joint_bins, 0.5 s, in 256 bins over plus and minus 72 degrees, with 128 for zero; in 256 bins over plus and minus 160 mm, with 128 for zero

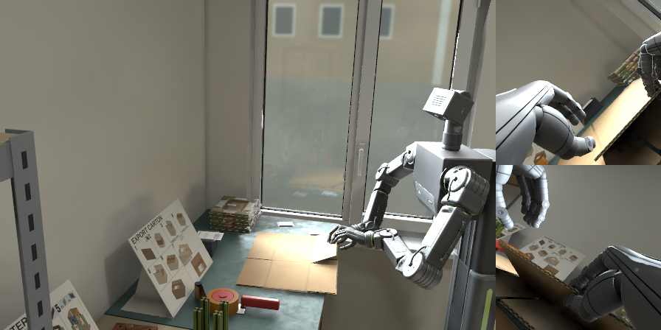R joints 14 62 -77 105 -95 -55 151, 415 -209 863, 74 37 -57, 58 10 81, 0, tips 15 28 103, 17 39 104, 3 38 103, -11 39 103, -23 40 92. L joints 30 21 -89 111 -49 -64 82, 408 -89 908, 64 -26 -73, -64 35 -69, 25, tips 13 -20 104, 18 -57 105, 3 -58 106, -10 -58 102, -23 -60 92. Torso joints 790. Base. Camera 802 1677 1714, -1 -96 -26, -100 1 2

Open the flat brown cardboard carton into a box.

128 128 128 128 127 127 127 0 128 128 128 128 128 128 128 128 128 128 128 128 128 128 128 97 104 134 75 61 114 170 78 128 128 128 128 128 128 128 128 128 128 128 128 128 128 128 128 128 128 128
